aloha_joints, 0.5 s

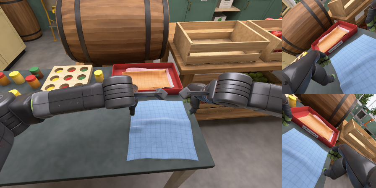R joints 85 62 -83 131 -130 76 -108, 443 -209 85, 1 3 -100, 100 2 1, 41, tips 14 19 124, 21 75 125, 4 75 125, -13 76 122, -28 78 110. L joints 78 23 -77 118 41 -98 82, 448 5 84, 1 -3 -100, -100 7 -2, 41, tips 15 -19 124, 21 -75 125, 4 -75 125, -12 -75 122, -28 -78 109. Torso joints 243. Base. Head -3 42. Camera 118 -6 511, 68 -4 -73, -5 -100 0
[1.367, 0.393, -1.345, 2.054, 0.713, -1.705, 1.427, 0.43, 0.015, -0.019, 0.124, 0.021, -0.075, 0.125, 0.004, -0.075, 0.125, -0.012, -0.075, 0.122, -0.028, -0.078, 0.109, 1.480, 1.086, -1.448, 2.279, -2.266, 1.329, -1.893, 0.43, 0.014, 0.019, 0.124, 0.021, 0.075, 0.125, 0.004, 0.075, 0.125, -0.013, 0.076, 0.122, -0.028, 0.078, 0.110, 0.243, 0.000, 0.000, 0.000, -0.052, 0.734]

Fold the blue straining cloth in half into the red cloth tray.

[1.314, 0.385, -1.383, 2.177, 0.660, -1.780, 1.517, 0.43, 0.015, -0.019, 0.124, 0.021, -0.075, 0.125, 0.004, -0.075, 0.125, -0.012, -0.075, 0.122, -0.028, -0.078, 0.109, 1.418, 1.154, -1.470, 2.433, -2.354, 1.360, -1.792, 0.43, 0.015, 0.019, 0.124, 0.021, 0.075, 0.125, 0.004, 0.075, 0.125, -0.013, 0.076, 0.122, -0.028, 0.078, 0.110, 0.243, 0.000, 0.000, 0.000, -0.052, 0.734]
